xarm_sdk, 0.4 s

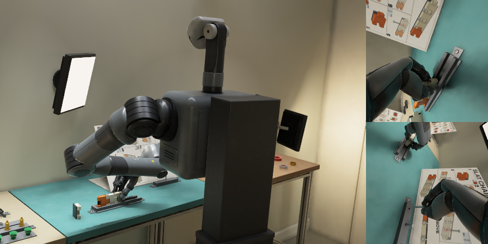R 620 -154 935, 36 -9 -93, 22 97 -1, 1, tips 16 36 124, 24 54 125, 6 53 125, -13 41 61. L 481 100 883, -10 53 -84, -99 -8 6, 13, tips 17 -31 123, 25 -61 124, 6 -59 125, -14 -43 56. Camera -1004 782 1504, 82 -53 -19, -53 -84 6
right.set_servo_cartesian([620.1, -154.4, 935.4, -179.6, 21.6, 167.2])
right.set_gripper_position(13)
right.move_thumb(16.5, 35.7, 123.6)
right.move_index(24.1, 54.1, 124.8)
right.move_middle(5.6, 53.1, 124.6)
right.move_ring(-13.3, 41.3, 60.8)
left.set_servo_cartesian([481.0, 99.8, 882.9, 175.7, 32.4, -87.7])
left.set_gripper_position(114)
left.move_thumb(17.5, -30.8, 123.3)
left.move_index(24.8, -61.4, 123.8)
left.move_middle(5.6, -58.9, 125.0)
left.move_ring(-13.5, -42.6, 56.5)

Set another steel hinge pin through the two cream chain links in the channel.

right.set_servo_cartesian([620.2, -154.3, 935.5, -179.6, 21.6, 167.2])
right.set_gripper_position(0)
right.move_thumb(16.5, 39.7, 121.6)
right.move_index(24.2, 52.5, 124.0)
right.move_middle(5.6, 50.8, 123.5)
right.move_ring(-13.3, 41.3, 60.7)
left.set_servo_cartesian([481.1, 99.7, 882.7, 175.7, 32.4, -87.7])
left.set_gripper_position(165)
left.move_thumb(17.7, -27.4, 123.6)
left.move_index(24.8, -64.7, 124.1)
left.move_middle(5.6, -62.5, 125.4)
left.move_ring(-13.4, -42.2, 56.8)
